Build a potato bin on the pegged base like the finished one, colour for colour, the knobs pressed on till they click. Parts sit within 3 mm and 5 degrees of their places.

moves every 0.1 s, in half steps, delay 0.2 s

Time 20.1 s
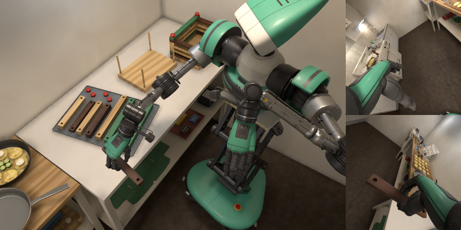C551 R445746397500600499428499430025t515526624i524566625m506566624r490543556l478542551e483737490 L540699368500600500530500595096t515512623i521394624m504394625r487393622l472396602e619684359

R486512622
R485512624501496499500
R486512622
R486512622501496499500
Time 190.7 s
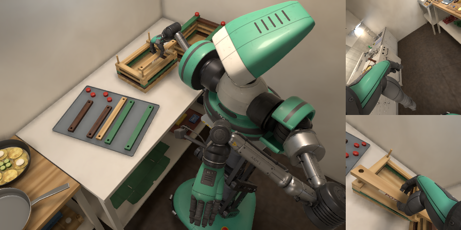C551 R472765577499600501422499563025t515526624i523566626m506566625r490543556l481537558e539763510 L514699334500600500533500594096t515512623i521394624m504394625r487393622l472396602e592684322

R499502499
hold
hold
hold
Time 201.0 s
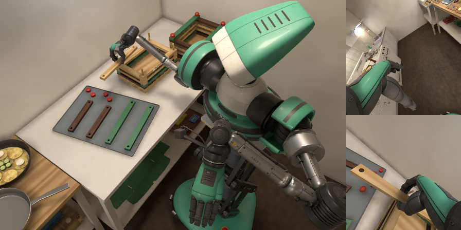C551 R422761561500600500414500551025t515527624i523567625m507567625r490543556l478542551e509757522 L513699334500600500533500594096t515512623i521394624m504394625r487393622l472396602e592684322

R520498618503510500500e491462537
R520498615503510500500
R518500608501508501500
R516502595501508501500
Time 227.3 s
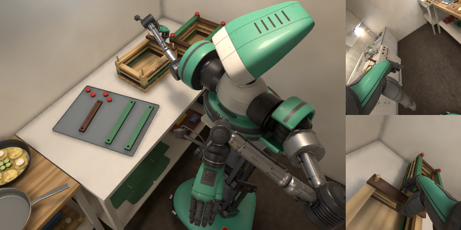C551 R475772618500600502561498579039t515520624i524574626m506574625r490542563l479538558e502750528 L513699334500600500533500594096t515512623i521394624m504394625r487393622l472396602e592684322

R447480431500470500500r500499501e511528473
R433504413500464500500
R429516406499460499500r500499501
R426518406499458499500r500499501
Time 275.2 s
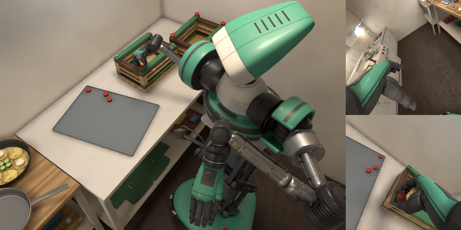C551 R451765549499600502421498562019t515529624i524563626m506564625r490543556l478542551e539762511 L513699334500600500533500594096t515512623i521394624m504394625r487393622l472396602e592684322

R500506503
R501506501
R501506501t501515496i499495499m500494498
R501504499i499494498m500493497
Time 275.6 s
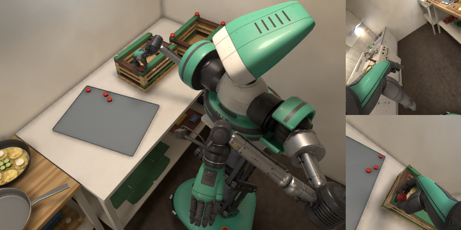C551 R451766550499600502421498562019t515528625i524562625m506564625r490543556l478542551e539762511 L514699333500600500533500594096t515512623i521394624m504394625r487393622l472396602e592684322

R501504499t500513496i499495499m500494498
R500506500
R497504500t500512497
hold
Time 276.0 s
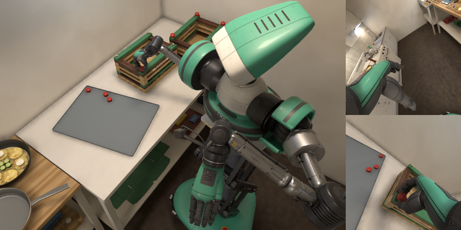C551 R451767549499600502421498562019t515529624i524562625m507564625r490543556l478542551e540762510 L513699334500600500533500594096t515512623i521394624m504394625r487393622l472396602e592684322

R499502501
hold
hold
Rt501510498i499496499m500496499
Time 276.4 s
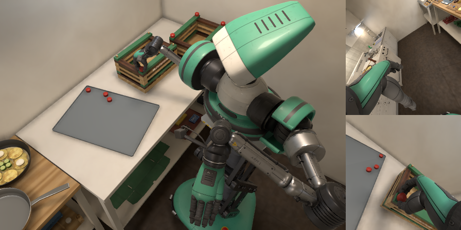C551 R451767549499600502421498562019t514529625i523562625m507564625r490543556l478542551e540762510 L514699334500600500533500594096t515512623i521394624m504394625r487393622l472396602e592684322

R500504500t500503500i500499500m500499500
Rt500499500i500501500m500501500
Rt500499500i500502500m500501500
R501498501t500498500i500502500m500502500
R501492501499500499500t500498500i500503500m500503500
R503488500t500496500i500505500m500504500r500499502l500499501
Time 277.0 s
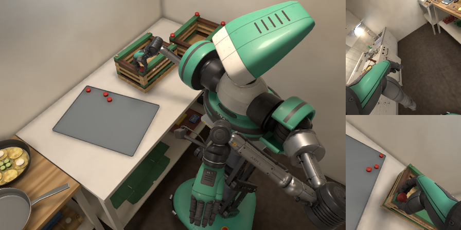C551 R451768549499600502421498562023t514527625i523564625m507566625r490543556l478542551e540762510 L513699334500600500533500594096t515512623i521394624m504394625r487393622l472396602e592684322

R503490500i500505500r500500504l501498503
Rt501498500r500499503l501498506
R500496500r500499506l501498504
R500498500l500499502
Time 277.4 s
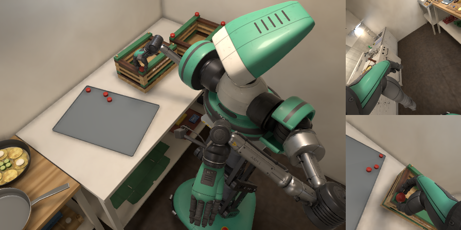C551 R452766549499600501421499562031t514523625i524569625m507570625r490542559l479540554e539762511 L514699334500600500533500594096t515512623i521394624m504394625r487393622l472396602e592684322

Rt500501500r500500503l500500502
Rt500505500i500497500m500497500r500499503l500500503
Rt500507500i500495500m500494500r500499503
Rt500507500
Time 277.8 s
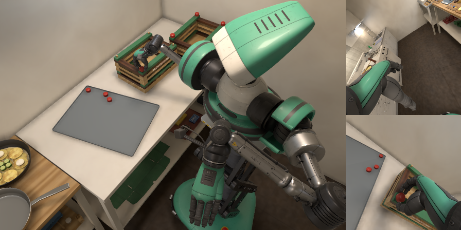C551 R452766549499600501421499562031t515523625i524569625m507570626r490541563l479539557e539762511 L513699334500600500533500594096t515512623i521394624m504394625r487393622l472396602e592684322

Ri500495500m500495500
Rt501513496i499495498m499494497r500500499
Rt502524491i499490497m499489495r500500497l500500498
Rt502525490i498490496l501500497
Rt502524492i498489497m500488496r500500497
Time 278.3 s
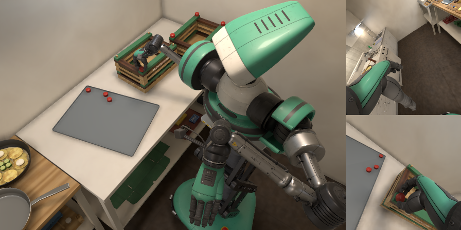C551 R452766549499600501421499562021t515529625i524565625m506565626r490540566l479539559e539762511 L513699334500600500533500594096t515512623i521394624m504394625r487393622l472396602e592684322

Rt502525491i498487496m500487495r500500497l501501497
Rt502527490i498485496m500485494r500500497
Rt502526490i498486496m499486494r500500497l500500498
R500502500t502525491i498487496r500500497l500500498
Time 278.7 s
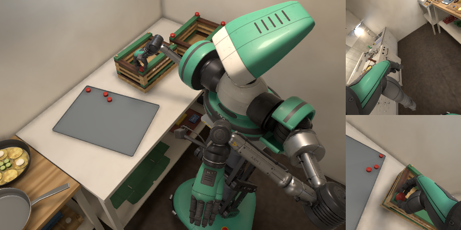C551 R452766549499600501421499562020t516530624i524565625m506565626r490540562l479540555e539762511 L514699334500600500533500594096t515512623i521394624m504394625r487393622l472396602e592684322

R500506500t501523492i498488496m499488495l500500498
R500508500t501519494i499490497m500490496r500501497l500501498
R500510500t500516495i499492498m501492497l500501498
R500514500t501518494
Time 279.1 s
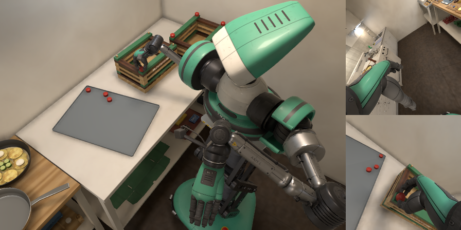C551 R452766549499600501421498562020t516530624i524565625m505565625r490540559l479540553e539762511 L514699333500600500533500594096t515512623i521394624m504394625r487393622l472396602e592684322

R500518500t501520493i498491497m500490496r499501499l500501499
R500520500t501521493i498490497
R499516501t501523492i498489496m500488495r499502499
Rt502526490i498489496m500487495
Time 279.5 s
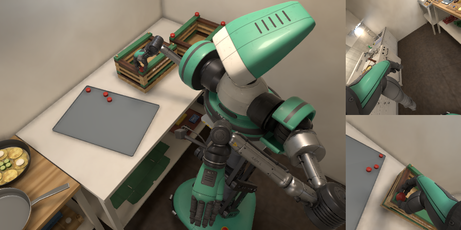C551 R452767549499600502421498562019t515531624i524564625m506565625r490541557l478541551e540762510 L514699333500600500533500594096t515512623i521394624m504394625r487393622l472396602e592684322

Rt502527490i498488496
Rt502528489m499486495
Rt502529489i498487496
Rt501522492i499491497m500489496
R500506503t500508498i500497499m501496499
R500502503t500499500i500501500m501500500
Rt500499500i499501500m500501500
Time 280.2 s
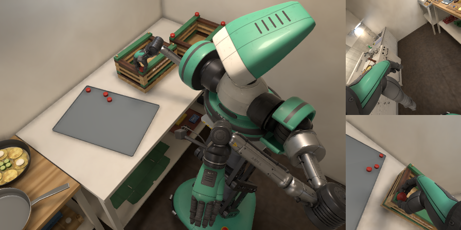C551 R452767549499600502421498562019t515530624i524563625m506565625r490542556l478542551e540762510 L514699333500600500533500594096t515512623i521394624m504394625r487393622l472396602e592684322

R500502500t500499500i499502500m500502500
R500498500t500499500i500502500m500503500
R500494500t500495500i500505500m500505500r500499501l500499501
Rt500494500i500506500r500497503l501498503
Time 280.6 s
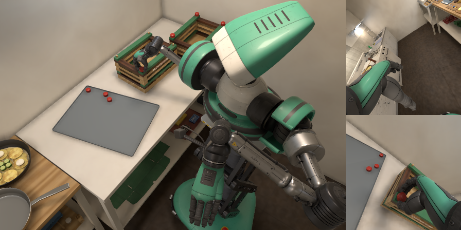C551 R452768549499600501421499562024t515528624i523566625m506567625r490542556l478542551e540762510 L513699334500600500533500594096t515512623i521394624m504394625r487393622l472396602e592684322

Ri500504501r500498506l501498505
hold
Rr500500503
Rt500504500i500497500m500498500r500500505l500500504
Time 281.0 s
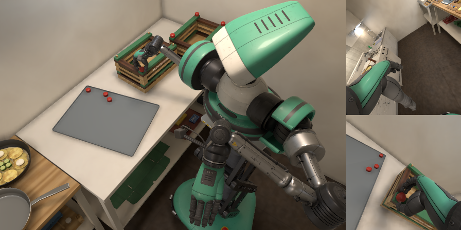C551 R452767550499600501421499562034t515522624i524571626m506571625r490540561l479539555e539762510 L513699334500600500533500594096t515512623i521394624m504394625r487393622l472396602e592684322

R501502499t500505500i500494500m500496501
Ri500494500
R500502500t500504500i500494500m500495500
Rt500504500m500494500
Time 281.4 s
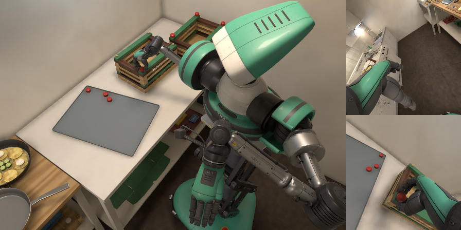C551 R452767549499600501421499562026t515526624i524566626m506568626r490540566l478539559e540762510 L514699334500600500533500594096t515512623i521394624m504394625r487393622l472396602e592684322

Ri500499499
Rt500502499i500497499m500498499
R503498500t500509497i499494498m500496497r500500498l501500498
R501494499t501511497i499493498m500495497r500500497
R500494500t500511497i499493498m500494497l501500497
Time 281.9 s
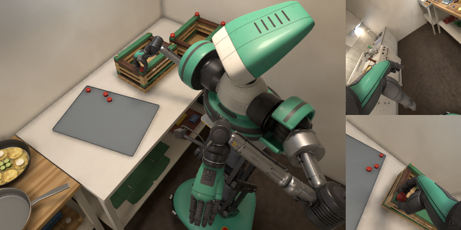C551 R452767550499600501421499562022t516528624i524564625m506565626r490540566l478539559e540762510 L513699334500600500533500594096t515512623i521394624m504394625r487393622l472396602e592684322

Rt501512497i499492498m500493497r500500497
Rt501514496i499492498m500493497r500500497l501500498
Rt501515496i498492498l501500498
Rt501511497i499494498m499494498l500500498
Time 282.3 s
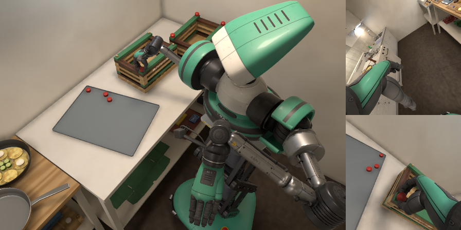C551 R452767550500600501421499562020t516529624i524563625m506565625r490540563l479539557e540762510 L513699334500600500533500594096t515512623i521394624m504394625r487393622l472396602e592684322

R501498499t500504499i500498499m500498499r500500501l500500501
R501500499t500499500i500501500m500501500
Rt500498500i500501500m500502500
R500500500t500498500i500502500m500502500
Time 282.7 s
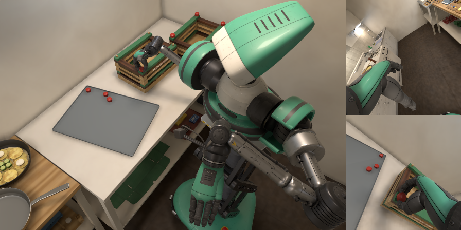C551 R452767549499600501421499562022t516528624i524564625m507566625r490540562l479539556e540762510 L513699334500600500533500594096t515512623i521394624m504394625r487393622l472396602e592684322

Rt500497500i500502500m500502500
Rt500494500i500507500m500505500r500500501
Rt500495500r500500502l500500502
hold
R500494500t500498500i500503500m500503500r500500502
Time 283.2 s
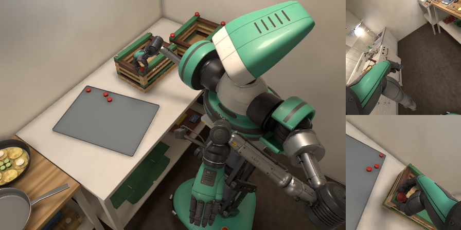C551 R452767549499600501421499562033t515523624i524570625m506571625r490540563l479539557e540762510 L513699334500600500533500594096t515512623i521394624m504394625r487393622l472396602e592684322

R499478499t500497500i499503500m500503500r500500502l500500502
R488466495500494500500
R457468485500480500500
R427488477500468500500
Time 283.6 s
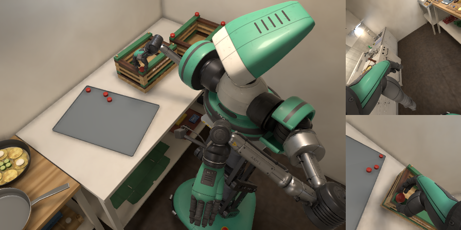C551 R451765549499600501421499561038t515521624i524574625m506574625r490540565l478539559e539762511 L514699334500600500533500594096t515512623i521394624m504394625r487393622l472396602e592684322

R409528472500462500500
R408562471500460500500
R411580471500460500500
R414584470499460501500
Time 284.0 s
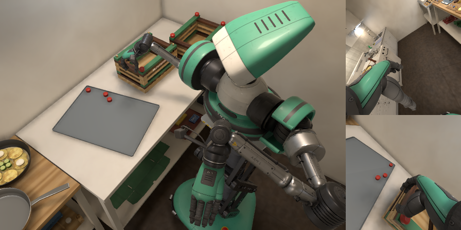C551 R433768543500600501407500538040t515519624i523575625m506574625r490540566l478539560e527760518 L513699334500600500533500594096t515512623i521394624m504394625r487393622l472396602e592684322

R414584470500460503500
R415582472500462503500
R419576473500464503500
R429568477500468503500
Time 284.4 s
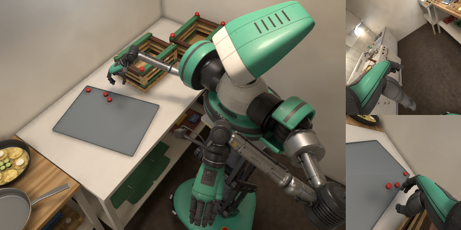C551 R417784538500600501401500513040t515519624i523575625m506574625r490540566l478539560e520760519 L514699334500600500533500594096t515512623i521394624m504394625r487393622l472396602e592684322

R449550481500478503500
R470532489500486503500
R487514494
R499502499500498500500
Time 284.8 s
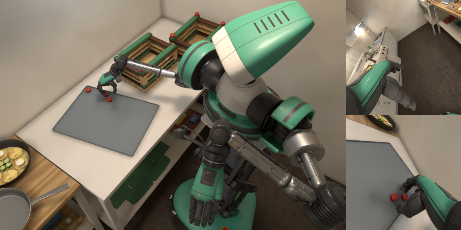C551 R403797533500600500400500491040t515519624i523575625m506574625r490540566l478539560e508758520 L513699334500600500533500594096t515512623i521394624m504394625r487393622l472396602e592684322

R501500501
hold
hold
R500504497
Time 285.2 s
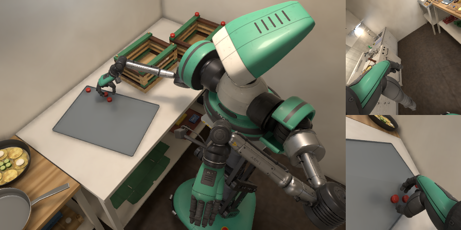C551 R403798533500600500400500490040t515519624i523575625m506574625r490540566l478539560e507758520 L514699334500600500533500594096t515512623i521394624m504394625r487393622l472396602e592684322

R501510496
R503520497
R501528499
R501534499
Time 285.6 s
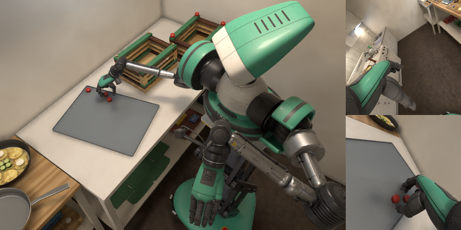C551 R403800533500600500400500490040t515519624i523575625m506574625r490540566l478539560e508759519 L513699334500600500533500594096t515512623i521394624m504394625r487393622l472396602e592684322

R501536499
R500524500
hold
hold
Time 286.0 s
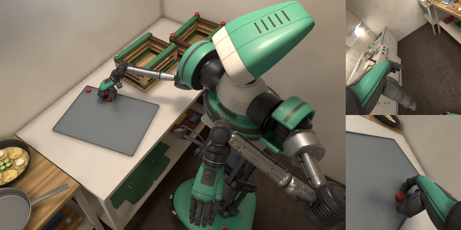C551 R403807533500600500400500491040t515519624i523575625m506574625r490540566l478539560e508760518 L513699334500600500533500594096t515512623i521394624m504394625r487393622l472396602e592684322

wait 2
R500502500t500503500i500497500m500497500
R500506500t500508500i500491500m500492500
Rt500509500i500491500m500491500
Rt500508499i500496499m500497499r500501499l501500499
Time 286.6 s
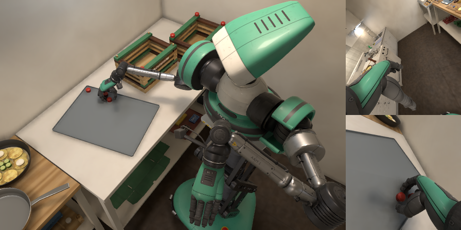C551 R403807533500600500400500491039t515520624i523574625m506574625r490540566l478539560e508760518 L513699334500600500533500594096t515512623i521394624m504394625r487393622l472396602e592684322

Rt501519495i499491497m499492497r500500497l501500497
Rt503530489i498486495m499487494
Rt503529488i498483495m499485494r500500497
Rt503527489r500500497l500500498
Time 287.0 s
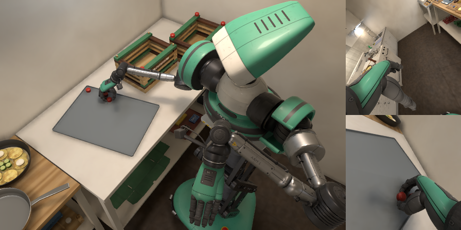C551 R403808533500600500400500490020t515531623i523566625m506566624r490540564l479539558e508760518 L513699334500600500533500594096t515512623i521394624m504394625r487393622l472396602e592684322

Rt502520493i499486496m500490497r500500497l501500498
Rt502517494i499487496m500491497r500500497l501501498
Rr500500497l500501498
Rl500500498
